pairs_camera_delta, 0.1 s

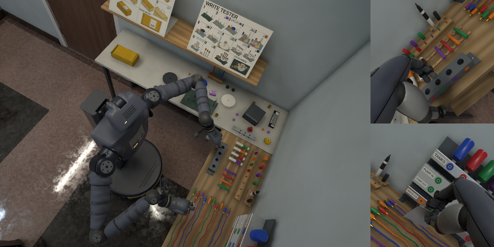R 24 443 1265, 46 49 74, 86 -1 -52, 0, tips 15 42 124, 24 52 125, 5 54 125, -10 43 56, -22 42 51. L 161 126 1470, -12 41 90, -78 -60 17, 52, tips 15 -14 124, 24 -80 126, 6 -80 125, -10 -40 66, -21 -39 60. Base. Camera 2324, 12 -41 -90

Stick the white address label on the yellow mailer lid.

R: position x=+1 y=-1 z=+1 rotation rx=-0.1 ry=+0.0 rz=+0.0 thumb thumb_x=+1 thumb_y=+9 thumb_z=-4 index index_x=-2 index_y=-6 index_z=-3 middle middle_x=+0 middle_y=-5 middle_z=-3 ring ring_x=+0 ring_y=+0 ring_z=+0 little little_x=+1 little_y=+0 little_z=+0 | L: position x=+0 y=-1 z=+0 rotation rx=-0.1 ry=+0.0 rz=+0.0 grip=-1 thumb thumb_x=+0 thumb_y=+0 thumb_z=+0 index index_x=+0 index_y=+0 index_z=+0 middle middle_x=+0 middle_y=+0 middle_z=+0 ring ring_x=+0 ring_y=+0 ring_z=+0 little little_x=+0 little_y=+0 little_z=+0 | base forward=-5 left=+0 turn_left=-2.7
